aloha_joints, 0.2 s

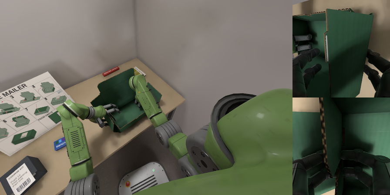R joints -4 -7 57 55 125 127 33, 527 -207 8, 5 -16 -99, -23 96 -17, 0, tips 18 -10 127, 18 6 125, -18 8 127, -18 -8 125. L joints -6 -15 48 86 163 133 73, 473 29 88, 13 -52 -84, -20 82 -54, 89, tips 19 54 148, 18 -50 147, -18 -50 147, -18 54 147. Torso joints 678. Base. Camera 98 -29 715, 54 -24 -81, -41 -91 0
[-0.102, -0.260, 0.840, 1.507, 2.844, 2.317, 1.275, 0.70, 0.019, 0.054, 0.148, 0.018, -0.050, 0.147, -0.018, -0.050, 0.147, -0.018, 0.054, 0.147, -0.072, -0.125, 0.991, 0.953, 2.180, 2.225, 0.578, 0.00, 0.018, -0.010, 0.127, 0.018, 0.006, 0.125, -0.018, 0.008, 0.127, -0.018, -0.008, 0.125, 0.678, 0.000, 0.000, 0.000]

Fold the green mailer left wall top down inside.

[-0.127, -0.245, 0.844, 1.499, 2.831, 2.321, 1.286, 0.78, 0.019, 0.061, 0.148, 0.018, -0.056, 0.147, -0.018, -0.056, 0.147, -0.018, 0.060, 0.147, -0.073, -0.123, 0.981, 0.950, 2.183, 2.217, 0.583, 0.00, 0.018, -0.004, 0.123, 0.018, 0.001, 0.123, -0.018, 0.002, 0.124, -0.018, 0.001, 0.121, 0.678, 0.000, 0.000, 0.000]
